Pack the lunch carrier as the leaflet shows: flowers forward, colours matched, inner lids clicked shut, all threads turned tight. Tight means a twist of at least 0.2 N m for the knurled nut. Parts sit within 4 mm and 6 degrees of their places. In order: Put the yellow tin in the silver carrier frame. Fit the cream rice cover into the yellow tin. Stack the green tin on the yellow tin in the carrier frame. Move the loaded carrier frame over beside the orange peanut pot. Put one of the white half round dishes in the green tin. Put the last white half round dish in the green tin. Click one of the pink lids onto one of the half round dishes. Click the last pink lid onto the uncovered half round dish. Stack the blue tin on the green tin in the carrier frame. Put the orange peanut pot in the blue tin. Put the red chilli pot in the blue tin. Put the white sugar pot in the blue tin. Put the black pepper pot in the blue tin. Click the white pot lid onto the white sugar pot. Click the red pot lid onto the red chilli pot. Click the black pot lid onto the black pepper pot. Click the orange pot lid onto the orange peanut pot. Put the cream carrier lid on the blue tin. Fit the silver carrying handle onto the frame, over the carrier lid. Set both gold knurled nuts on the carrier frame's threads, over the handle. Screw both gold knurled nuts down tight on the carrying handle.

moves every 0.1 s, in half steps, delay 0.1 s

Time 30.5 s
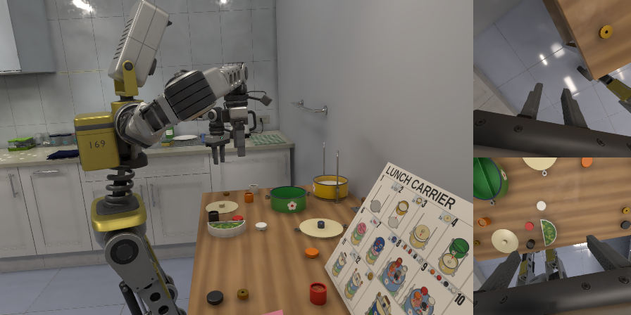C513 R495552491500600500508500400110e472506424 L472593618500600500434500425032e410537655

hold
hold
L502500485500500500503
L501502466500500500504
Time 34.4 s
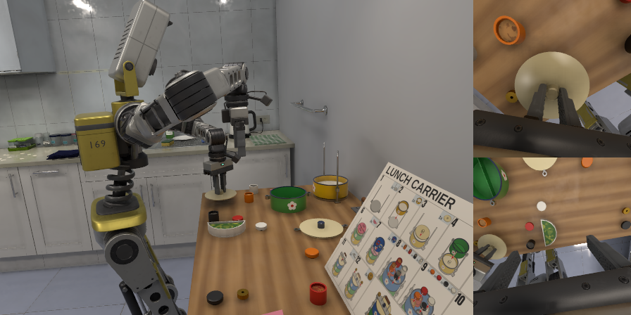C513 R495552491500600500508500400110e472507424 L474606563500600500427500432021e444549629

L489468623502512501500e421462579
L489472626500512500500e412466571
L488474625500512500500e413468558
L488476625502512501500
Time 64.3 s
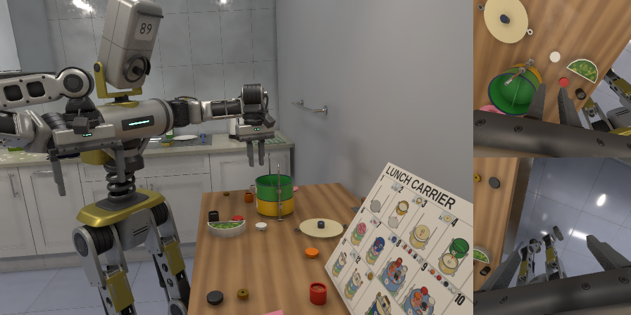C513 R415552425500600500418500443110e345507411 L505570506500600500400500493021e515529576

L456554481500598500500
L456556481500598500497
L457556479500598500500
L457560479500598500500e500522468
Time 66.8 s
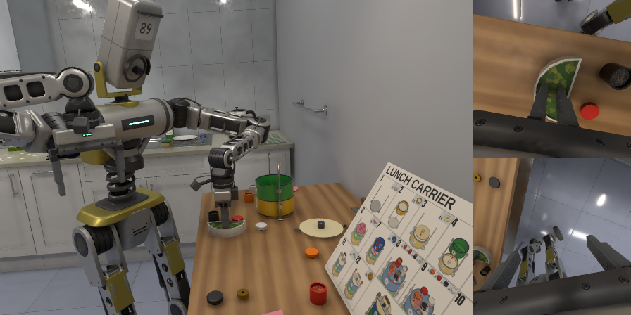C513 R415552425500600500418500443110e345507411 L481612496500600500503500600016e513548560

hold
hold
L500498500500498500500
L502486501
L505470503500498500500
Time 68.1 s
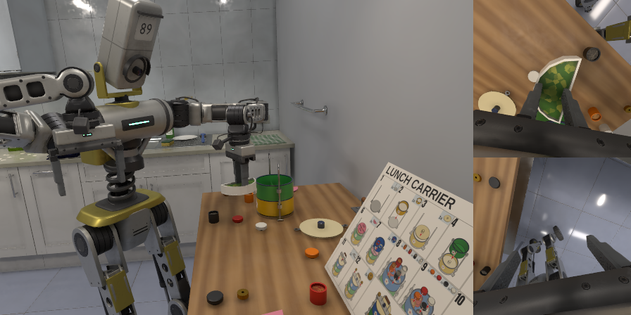C513 R415552425500600500418500443110e345507411 L499577510500600500443500582033e514530581

L573412554500424500500
L576418556500420500500
L581432559500418500500
L581448559500420500500
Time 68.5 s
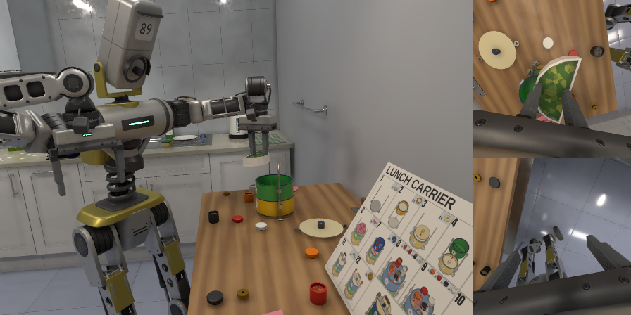C513 R415552425500600500418500443110e345507411 L515558521500600499407500537033e510524592

L571480553502432501500e486492531
L557516540502450501500
L539558528501474498500
L525588517501492498500
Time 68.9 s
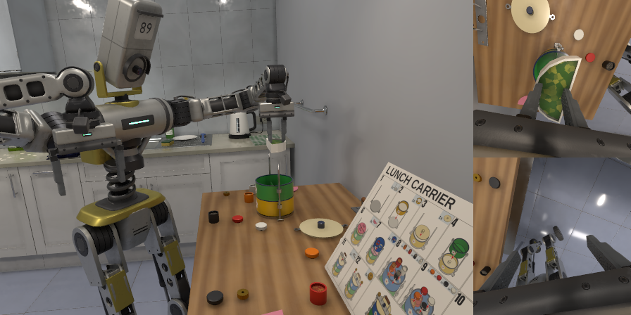C513 R415552425500600500418500443110e345506411 L528555531499600499400499495033e508524596

L511598509
L503592502
L500568500
L500540500
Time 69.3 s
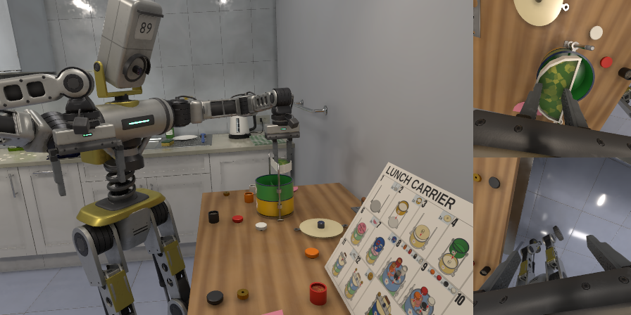C513 R415552425500600500418500443110e345506411 L531575533499600500400499491033e506529600

L498516499
L498504499
hold
hold
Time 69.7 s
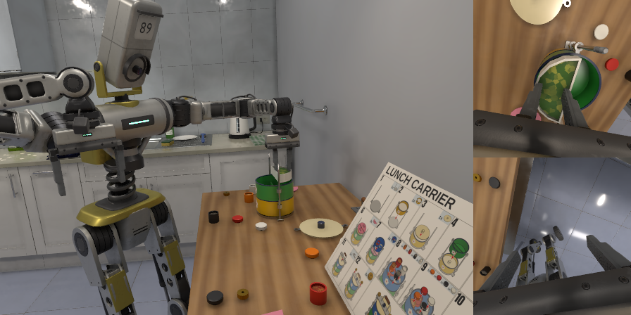C513 R415552425500600500418500443110e345506411 L531581533500600500400500491033e506531601

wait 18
L501500503
L501502503
L501504503
L500508500
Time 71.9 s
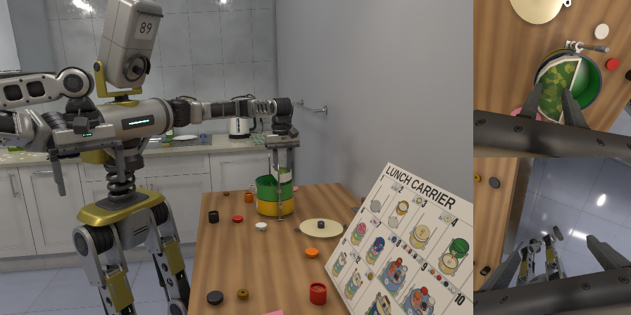C513 R415552425500600500418500443110e345506411 L531581534500600500400500491033e506531601

L500508500
L500508500
L500508500
L500508500
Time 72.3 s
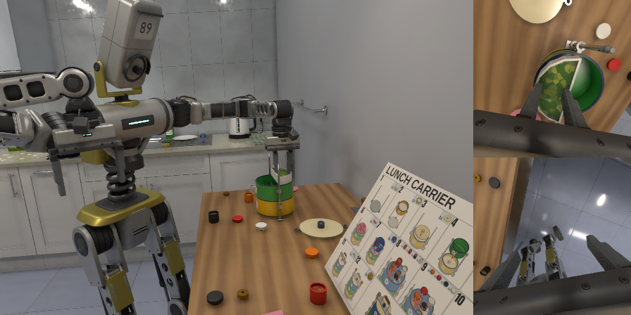C513 R415552425500600500418500443110e345506411 L531583534500600500400500491033e506531601

L500508500
L500508500
L500506500
hold
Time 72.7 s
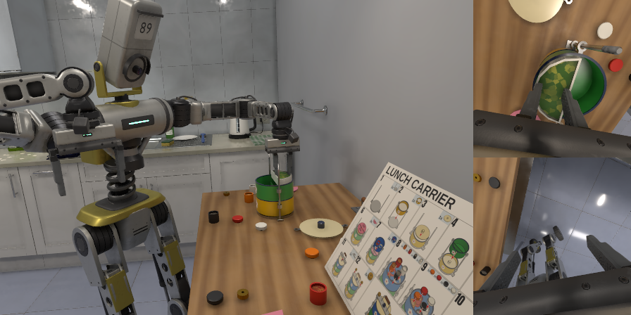C513 R415552425500600500418500443110e345506411 L531585534499600500400499491033e506532601

hold
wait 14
L500508500
L500518500
L500534500
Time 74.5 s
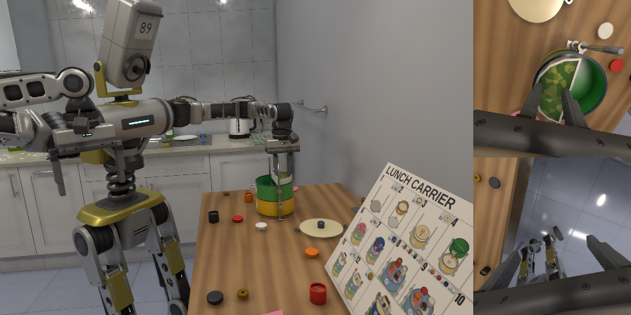C513 R415552425500600500418500443110e345506411 L531586534500600500400500491033e506532601

L500544500
L498538499
L500524500
L500512500
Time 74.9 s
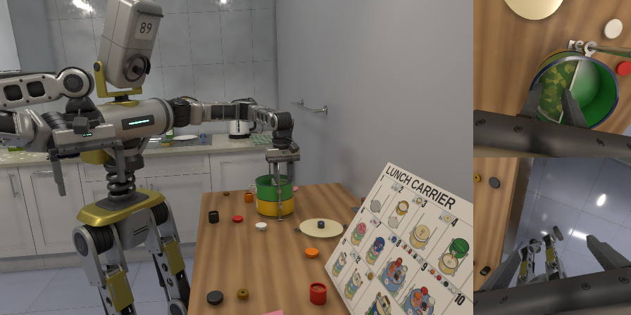C513 R415552425500600500418500443110e345506411 L531594534499600500400499491033e506534601

L500504500500500500490
hold
hold
hold
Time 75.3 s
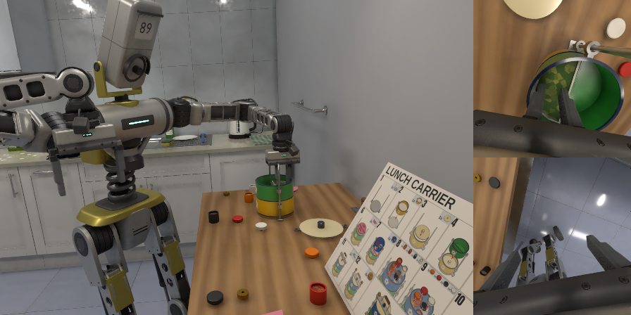C513 R415552425500600500418500443110e345506411 L531595534499600500400500491023e506534601

L500498500
L500486500e500488504
L500468500
L498444499
L490430497
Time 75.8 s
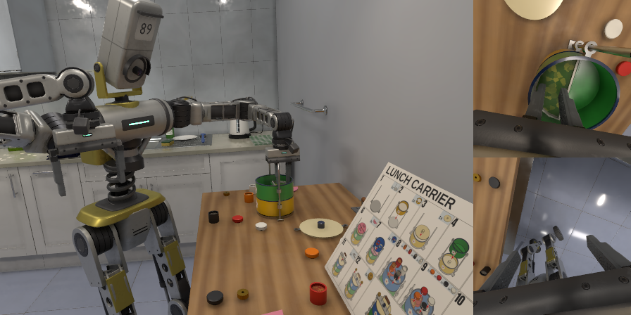C513 R415552425500600500418500443110e345507411 L531590534500600500400500491023e506532601

L463430483500502500500
L435440469
L407456464500502500500
L391470469500504500500
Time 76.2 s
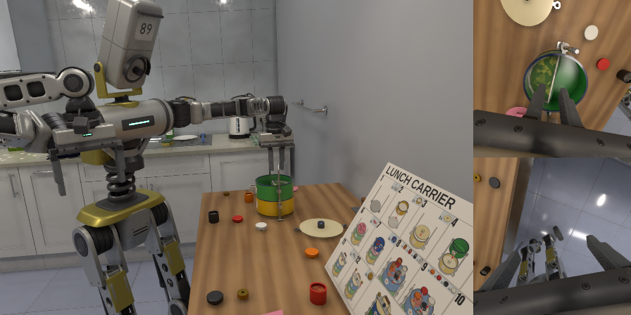C513 R415552425500600500418500443110e345507411 L524577530500600500400500492023e506530600

L398482496
L418494529499504502500
L448504569499504502500
L473508598501504503500
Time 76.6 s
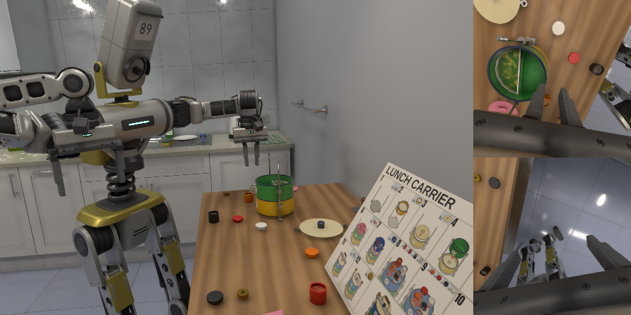C513 R415552425500600500418500443110e345507411 L503573529500600500400500495023e506529601

L495510608
L511510601500502500500
L513508573
L512504544
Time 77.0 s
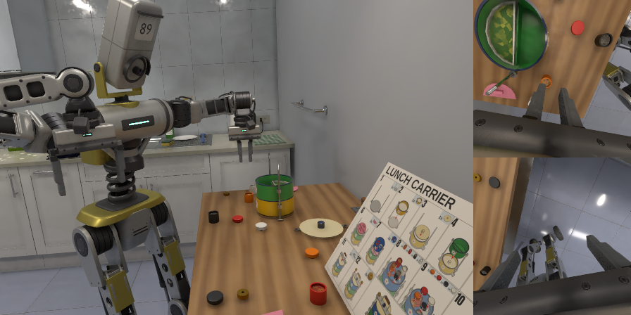C513 R415552425500600500418500443110e345507411 L501575551500600499400500497023e488528622

L507502520
L503502506502500501500
hold
L500500500
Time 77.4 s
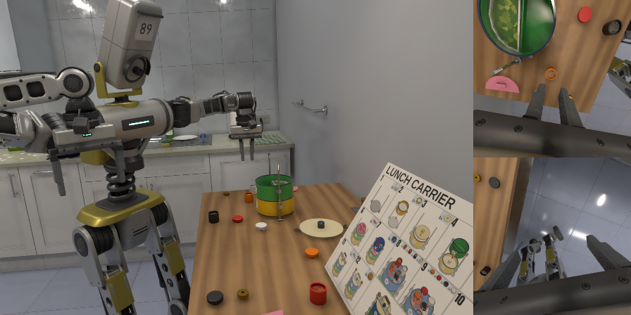C513 R415552425500600500418500443110e345507411 L502575557500600499400500497023e482527626

hold
B500500504
B500500510
B500500518
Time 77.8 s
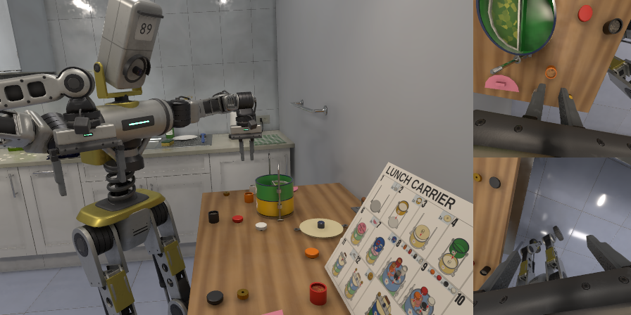C513 R416552425500600500419500442110e346507410 L502575558499600500400499496023e482527626

B500500525
L499500502 B500500532
R502500501 B500500539
B500500546
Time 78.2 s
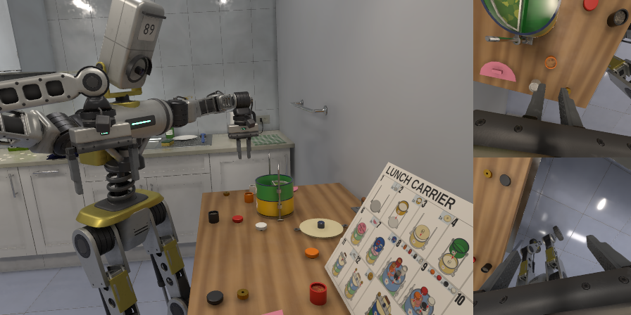C513 R426552428500600500425500434110e358507406 L498575568500600500401500487023e471527635

B500500552
B500500557
B500500562
L499500502 B500500567
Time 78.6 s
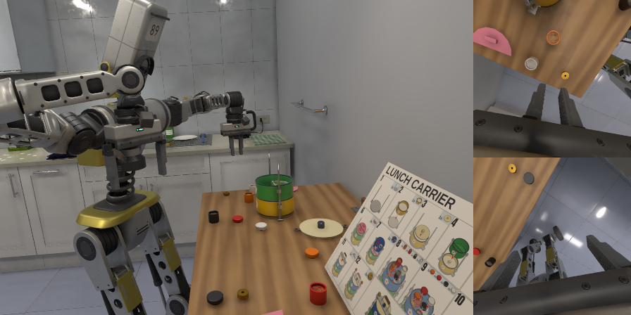C513 R441552433500600500435500424110e374506402 L491575582500600500404500472023e457527643

B500500572
R502500501 B500500575
B500500578
B500500580
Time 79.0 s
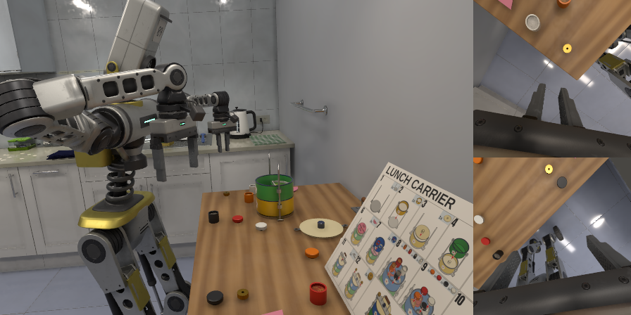C513 R463552447500600500456500410110e409506400 L474575604500600499414500449023e423527655

B500500582
B500500583
B500500583
B500500583
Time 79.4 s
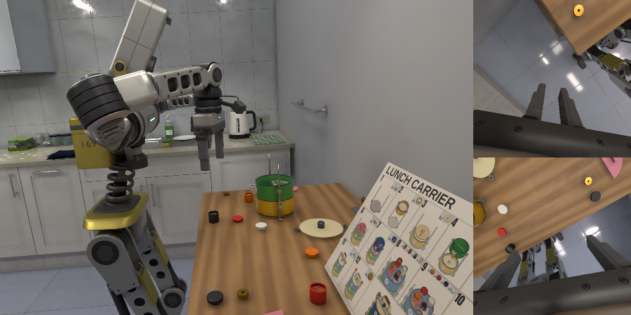C513 R481552466500600500480500402110e441506408 L453575621500600499429500429023e391527658

B500500583
B500500581
B500500578
B500500575
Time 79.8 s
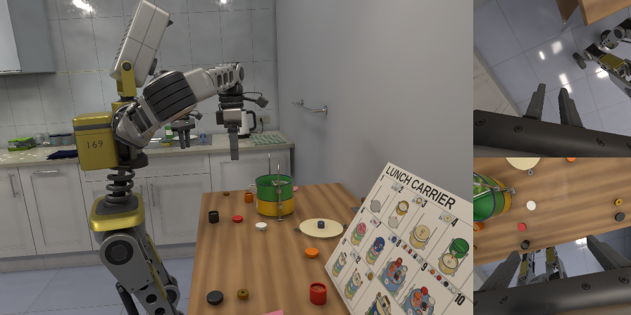C513 R493552486500600500502500400110e462506418 L431575631500600499446500416023e366527654

B500500572
B500500568
B500500564
B500500558
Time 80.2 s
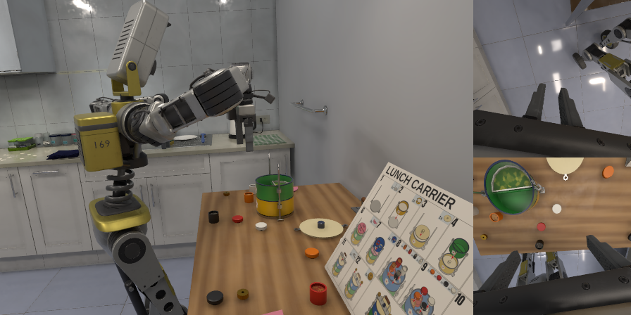C513 R499552507500600500523500403110e485506435 L408575636500600499466500406023e339527644

B500500553
R501500498 L502500501 B500500547
B500500540
B500500533
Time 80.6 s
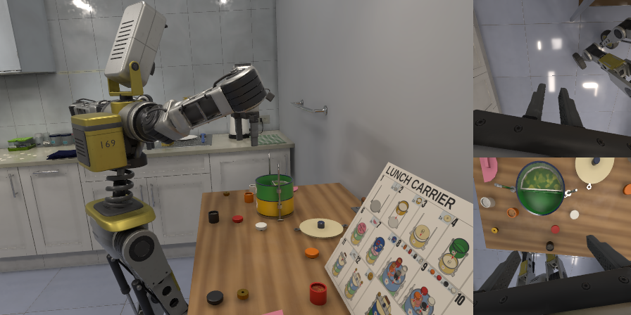C513 R501552523500600500538500408110e499506451 L391575637500600499481500402023e321527633

B500500526
R498500499 B500500519
B500500512
R501500498 L503500499
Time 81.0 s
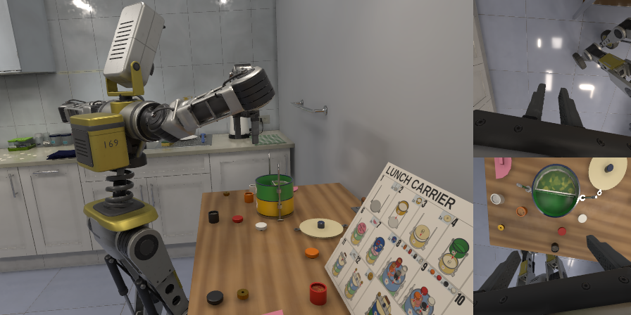C513 R501552531500600500545500411110e506506460 L383575636500600499488499401023e312527626

R501500498
hold
hold
hold
R510494499500504500500
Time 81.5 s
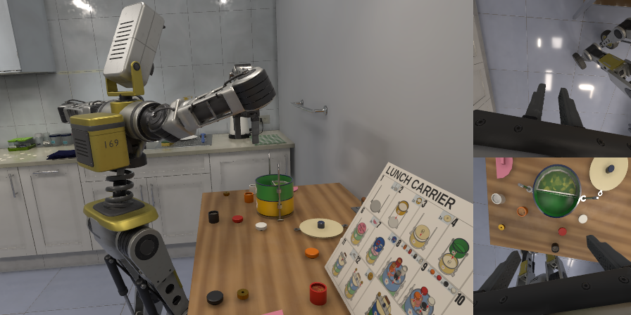C513 R501552531500600500545500411110e506507460 L383575636500600499488499401023e312527627

R524488498500512500492
R548494498500534500500
R570506495500558500491
R588518489500576500500
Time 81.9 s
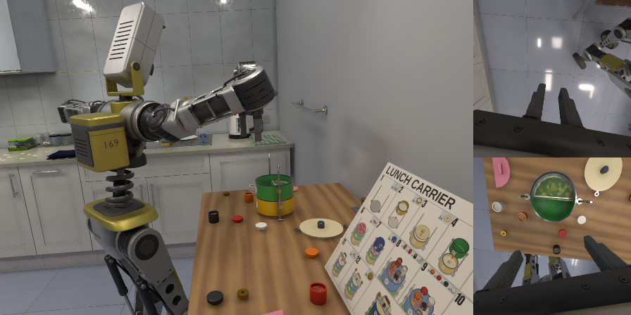C513 R507550531500600500534500406102e506507460 L383575636500600499488499401023e312527627

R595526484500586500491
R595534477500590500500
R591538472499592497490
R586540467499592497500
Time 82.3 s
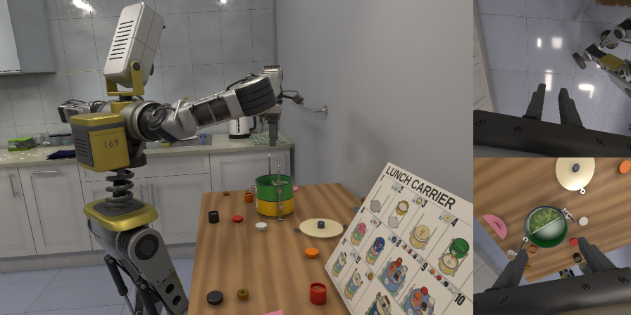C513 R527556527499600500472500404083e506511459 L383575636500600499488499401023e312527626

R582540462500592500491
R576542457501592498500e503528495
R572544452499592497490e501532491
R566546446498592499500
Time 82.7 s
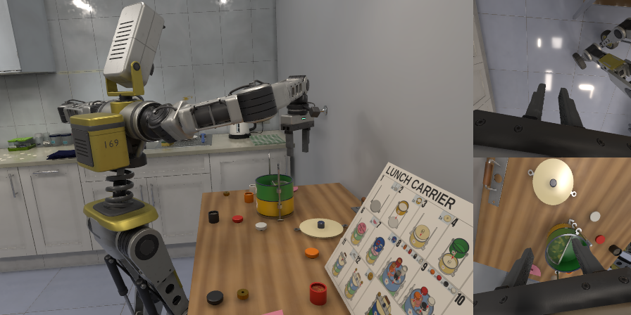C513 R544564519499600500417500444064e507516458 L383575636500600499488499401023e312527626

R559546442500592500491
R553548436501592498500
R549550431499592497490
R546552425498592499500
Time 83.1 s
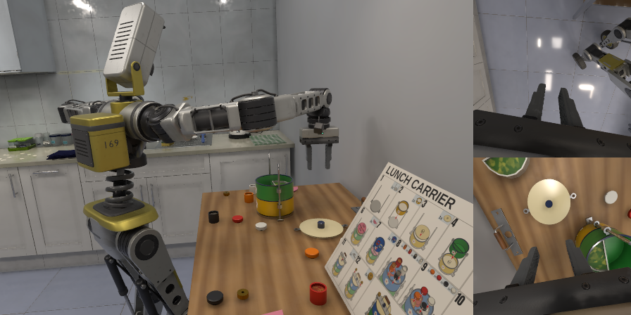C513 R558575506499600500401499511045e506521456 L383575636500600499488499401023e312527626

R542552420500590500491
R535554416501590498500
R529558410499592497490
R525560406498592499500
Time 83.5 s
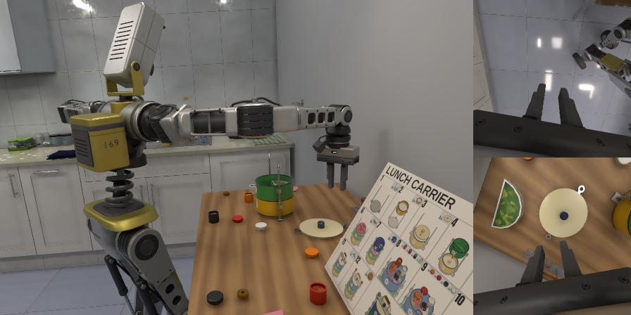C513 R567586489500600500431499572026e505525453 L383575636500600499488499401023e312527626

R519562404500584500500
R514562413500554500500
R508560426498522499500
R505546456498506499500
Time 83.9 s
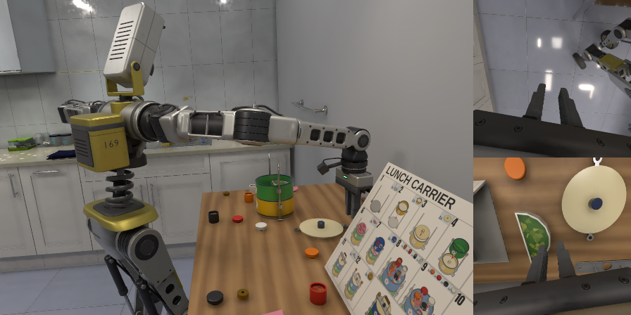C513 R571602467499600500483500599016e503529451 L383575636500600499488500401023e312527626

R503532483
R502516497
R500506500
hold
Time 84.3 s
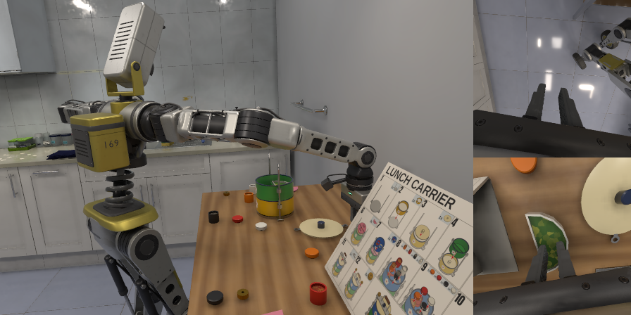C513 R572608463500600500484500599016e504529452 L383575636500600499488499401023e312527627

hold
R500502500
R500506500501502498500
R500514500
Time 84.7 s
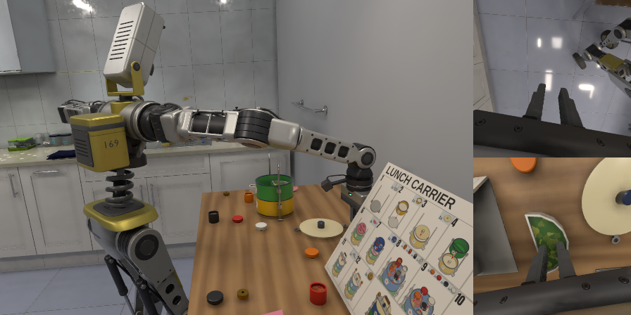C513 R572608463500600500485500599016e504529452 L383575636500600499488499401023e312527627

R498518499
R500516500
R500512500
R500508500
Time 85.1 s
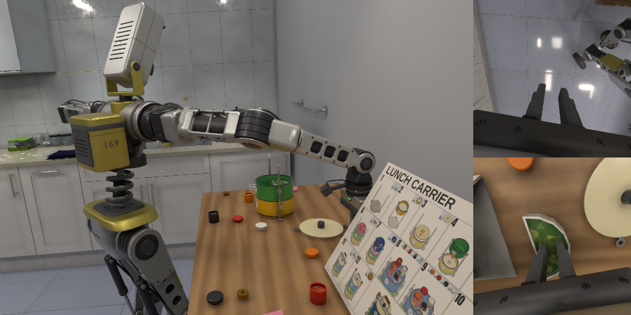C513 R571611463501600500485500599016e505530452 L383575636500600499488499401023e312527627

R500504500500500500525
hold
R500500500500498500500
hold
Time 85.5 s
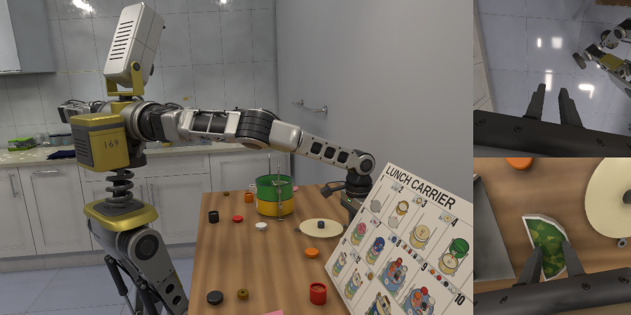C513 R571612463501600500485500599033e505530453 L383575636500600499488499401023e312527627

R500498500
R501488503
R501472510500498500500
R502454532500490500500
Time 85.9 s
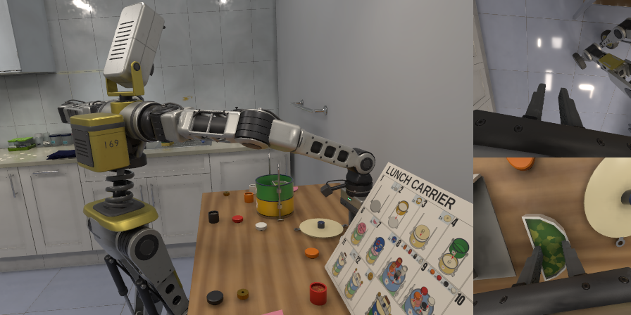C513 R572609463500600500484500599033e504530452 L384575636500600499488499401023e312527627

R503438555500482500500
R502426575500472500500
R499422590500464500500
R495420596499458502500
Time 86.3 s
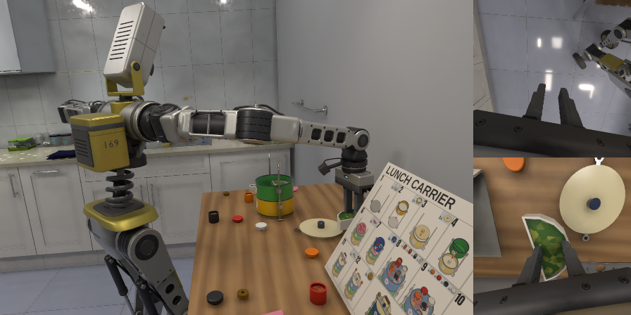C513 R572596476501600500468500595033e504528452 L383575636500600499488500401023e312527627

R487422597499456502500
R479422596502454501500
R471422594502452501500
R460424592500450500500
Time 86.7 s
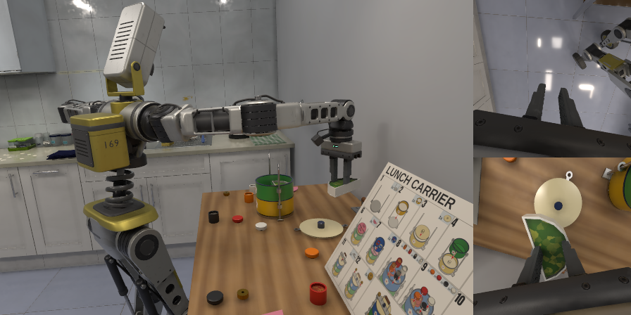C513 R569579497500600500438500579033e508524457 L384575636500600499488499401023e312527627

R450428589500450500500
R438430582500448500500
R426434575499446502500
R414440568501444503500
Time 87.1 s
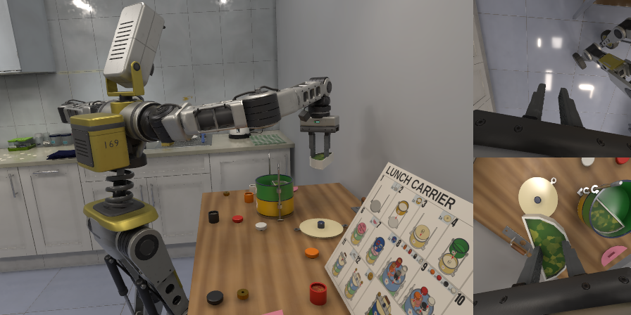C513 R557564516501600500413501549033e510519461 L384575636500600499488499401023e312527627

R405448560502444501500
R393464549500446500500e497484498
R386480540499448502500
R392504530501460503500
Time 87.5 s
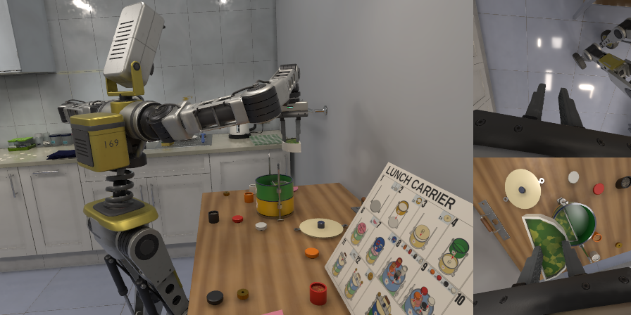C513 R535554528501600500400501509033e510516463 L384575636500600499488499401023e312527627

R405530521501472503500
R431562511501486503500
R458586505
R480596502
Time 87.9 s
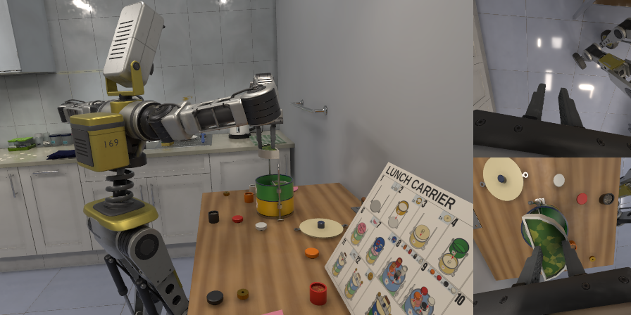C513 R517563532501600500400501490033e509517462 L383575636500600499488499401023e312527627

R493588500
R498566499
R500540500
R500518500
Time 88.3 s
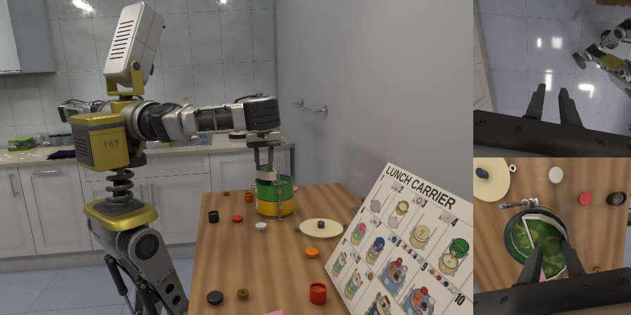C513 R516579532500600500400500491033e510522460 L384575636500600499488499401023e312527626

hold
hold
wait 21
R502500501
R503502499
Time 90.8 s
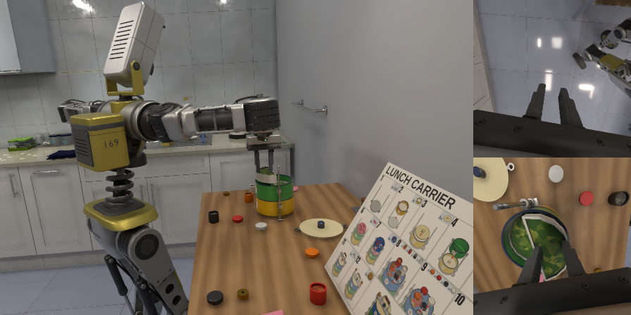C513 R516581532500600500400500491033e510522460 L383575636500600499488499401023e312527626

R503508499
R500510500
R500510500
R500512500
